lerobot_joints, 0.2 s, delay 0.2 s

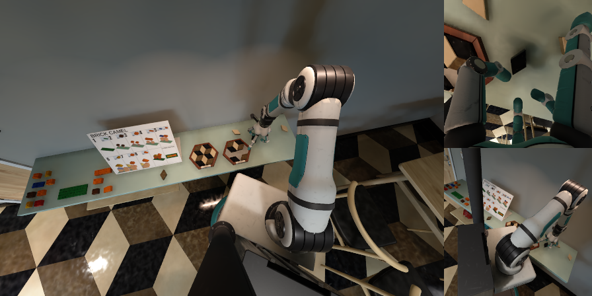R joints -21 50 105 1 25 106, 531 180 73, 0 0 -100, 8 -100 0, 48, tips 0 -32 133, 110 -36 131, 19 26 133, -19 26 133, -113 -37 129. Torso joints 864. Base. Camera -2 212 937, 38 16 -91, 40 -92 0
{"j1.pos": -20.7, "j2.pos": 50.3, "j3.pos": 104.8, "j4.pos": 0.7, "j5.pos": 24.8, "j6.pos": 105.6, "grip.pos": 31, "thumb_x.pos": 0.0, "thumb_y.pos": -31.8, "thumb_z.pos": 133.1, "index_x.pos": 110.4, "index_y.pos": -35.8, "index_z.pos": 131.5, "middle_x.pos": 18.7, "middle_y.pos": 26.1, "middle_z.pos": 132.8, "ring_x.pos": -19.2, "ring_y.pos": 26.2, "ring_z.pos": 133.2, "little_x.pos": -112.6, "little_y.pos": -36.6, "little_z.pos": 129.4, "t1.pos": 863.6, "forward.pos": 0.0, "left.pos": 0.0, "turn_left.pos": 0.0}

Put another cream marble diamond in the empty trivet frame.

{"j1.pos": -10.7, "j2.pos": 55.9, "j3.pos": 91.9, "j4.pos": 0.3, "j5.pos": 32.0, "j6.pos": 72.8, "grip.pos": 30, "thumb_x.pos": 0.0, "thumb_y.pos": -31.4, "thumb_z.pos": 133.5, "index_x.pos": 114.2, "index_y.pos": -36.8, "index_z.pos": 127.6, "middle_x.pos": 18.9, "middle_y.pos": 26.1, "middle_z.pos": 132.8, "ring_x.pos": -19.3, "ring_y.pos": 26.2, "ring_z.pos": 133.2, "little_x.pos": -112.0, "little_y.pos": -36.4, "little_z.pos": 129.5, "t1.pos": 863.6, "forward.pos": 0.0, "left.pos": 0.0, "turn_left.pos": 0.0}
